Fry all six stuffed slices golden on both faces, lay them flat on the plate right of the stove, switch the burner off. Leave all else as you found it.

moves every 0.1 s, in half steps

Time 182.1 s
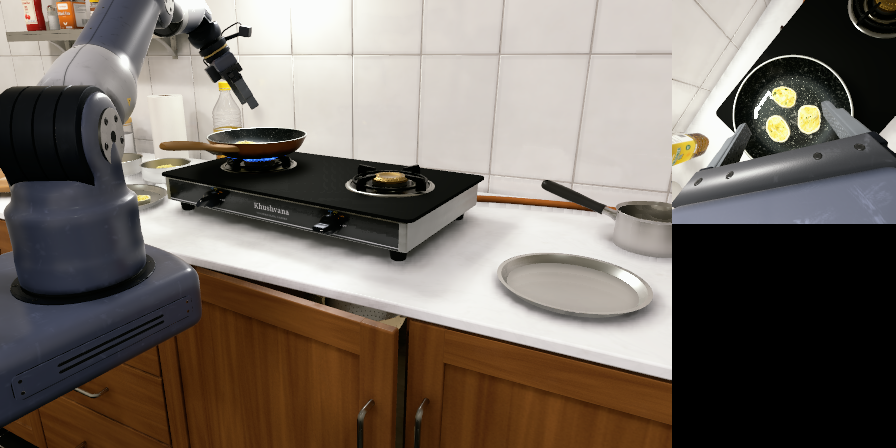C519 R449537574547587518536500407104e423482478

hold
hold
hold
hold
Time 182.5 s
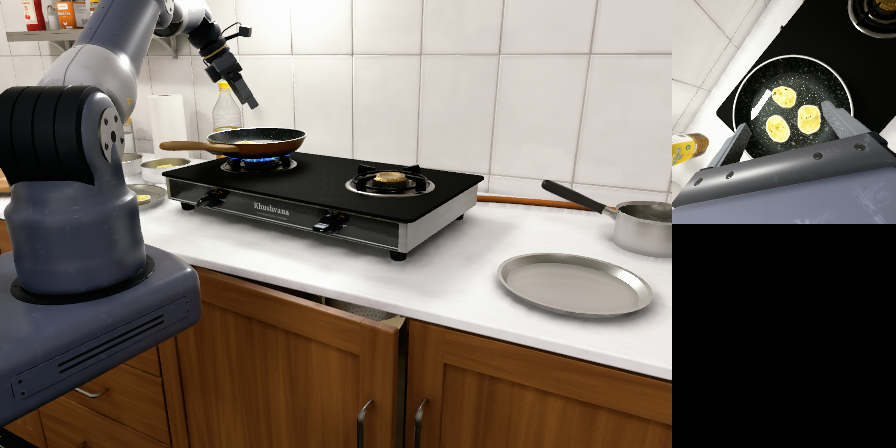C519 R449537574547587518536500407104e423482478

hold
hold
hold
hold
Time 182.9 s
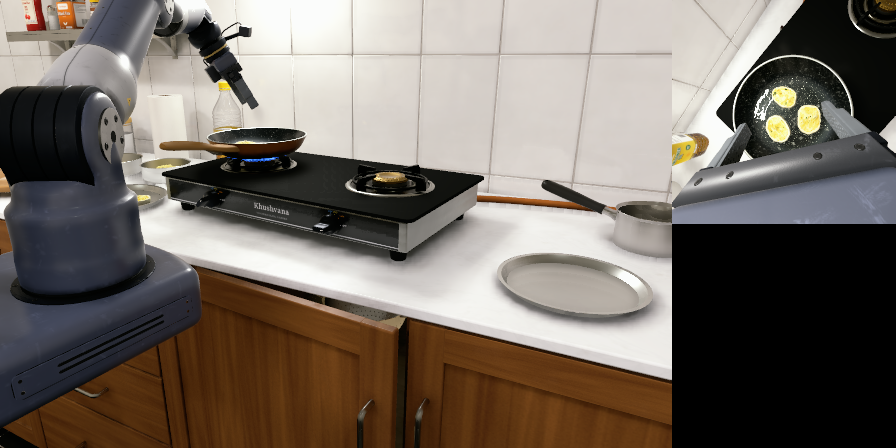C519 R449537574547587518536500407104e423482478

hold
hold
hold
hold
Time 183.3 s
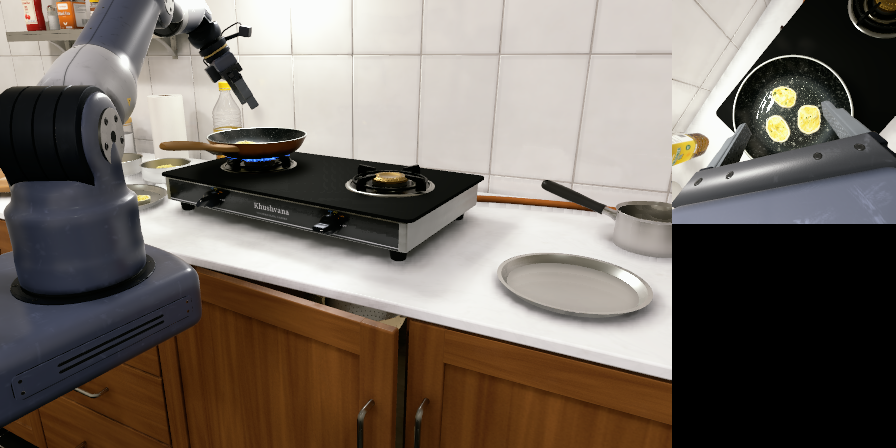C519 R449537574547587518536500407104e423482478

hold
hold
hold
hold
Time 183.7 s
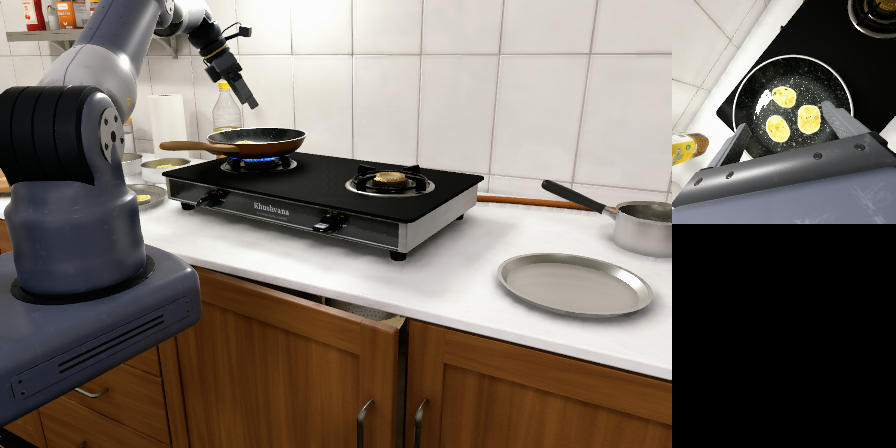C519 R449537574547587518536500407104e423482478

hold
hold
hold
hold
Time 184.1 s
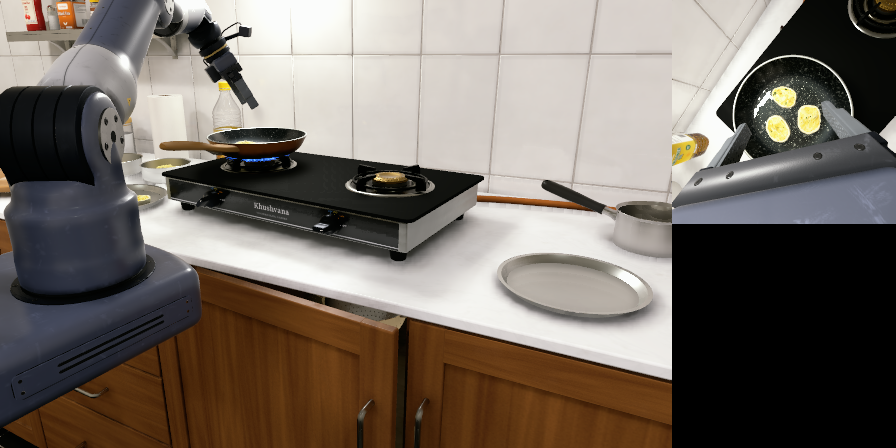C519 R449537574547587518536500407104e423482478

hold
hold
hold
hold
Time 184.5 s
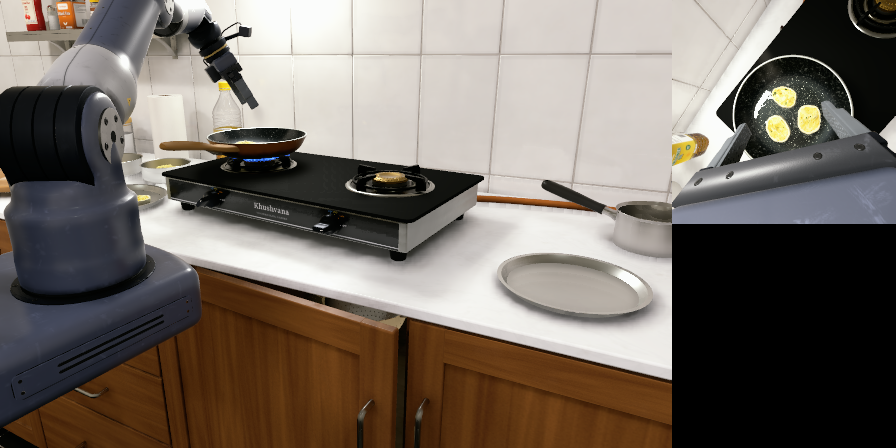C519 R449537574547587518536500407104e423482478

hold
hold
hold
hold
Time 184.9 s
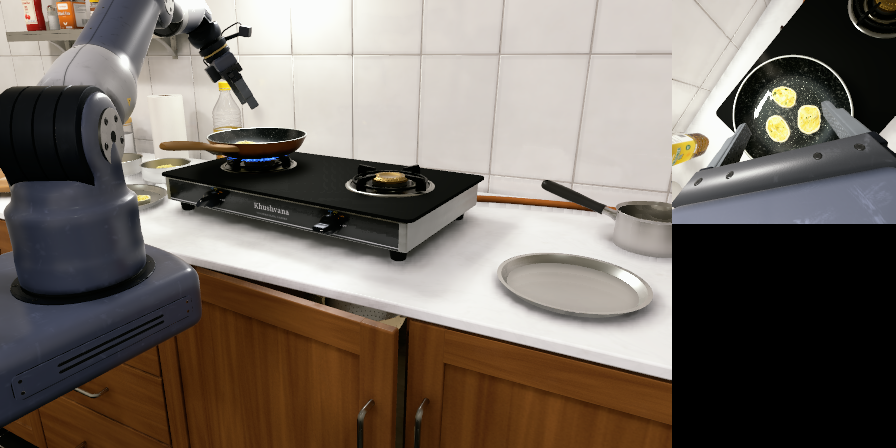C519 R449537574547587518536500407104e423482478

hold
hold
hold
hold
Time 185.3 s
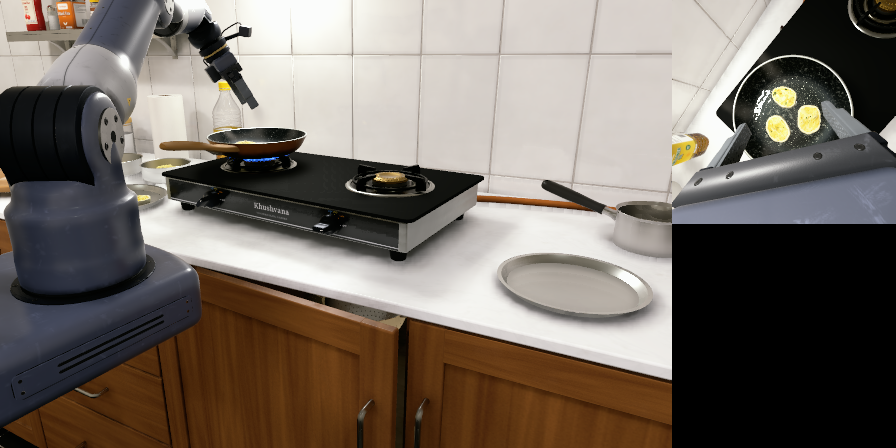C519 R449537574547587518536500407104e423482478

hold
hold
hold
hold
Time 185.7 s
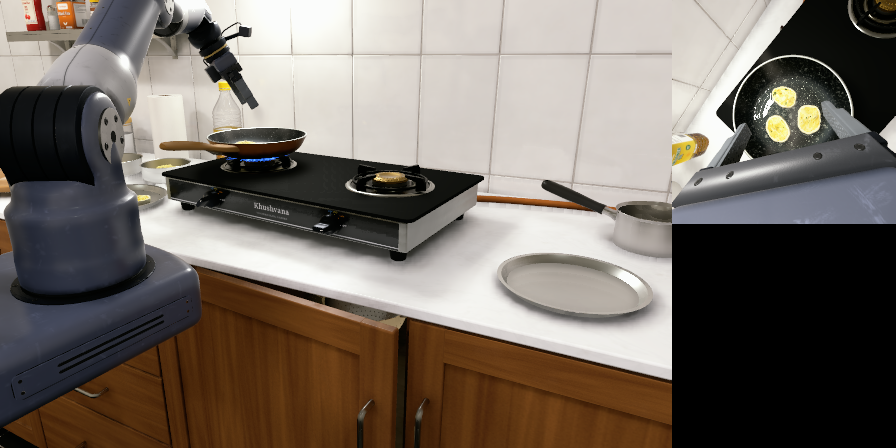C519 R449537574547587518536500407104e423482478

hold
hold
hold
hold
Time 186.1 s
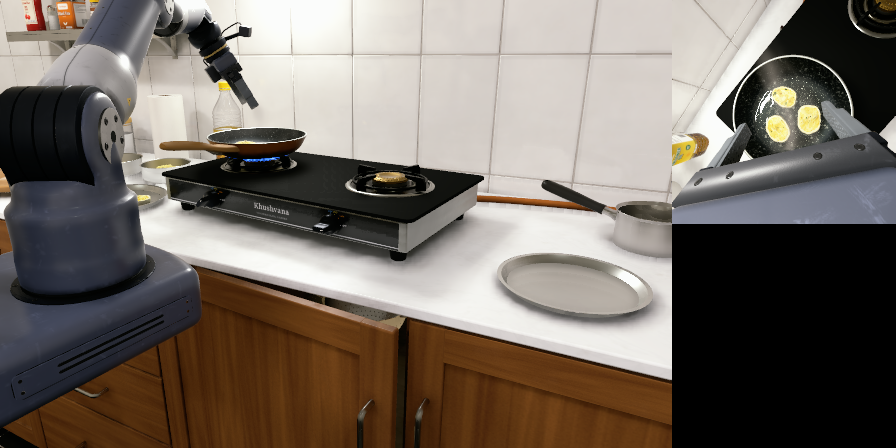C519 R449537574547587518536500407104e423482478

hold
hold
hold
hold
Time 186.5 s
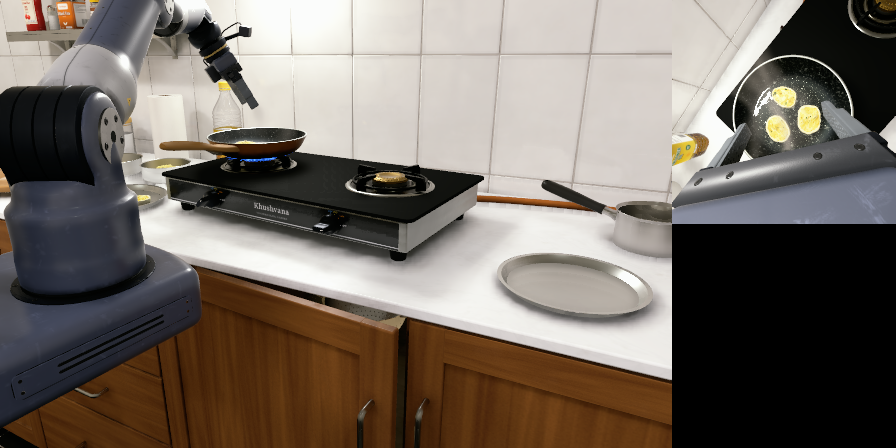C519 R449537574547587518536500407104e423482478

hold
hold
hold
hold
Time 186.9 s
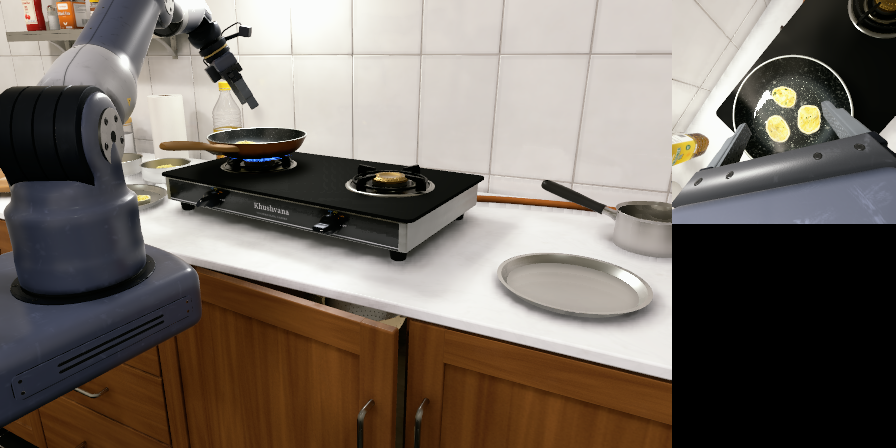C519 R449537574547587518536500407104e423482478

hold
hold
hold
hold
